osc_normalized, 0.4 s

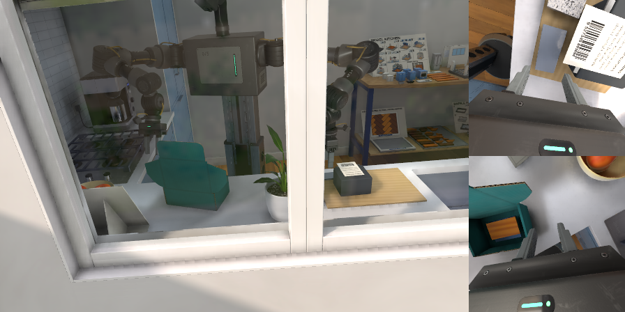R 521 -188 198, 34 -1 -94, -1 -100 0, 40. L 289 511 89, 0 0 -100, 92 38 0, 63. Base. Camera 1636 615 779, -84 -33 -43, -32 94 -9

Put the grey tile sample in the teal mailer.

[0.000, 0.000, 0.000, 0.000, 0.000, 0.000, 0.27, -0.002, -0.008, -0.335, 0.000, 0.000, 0.000, -0.14, 0.000, 0.000, 0.000]
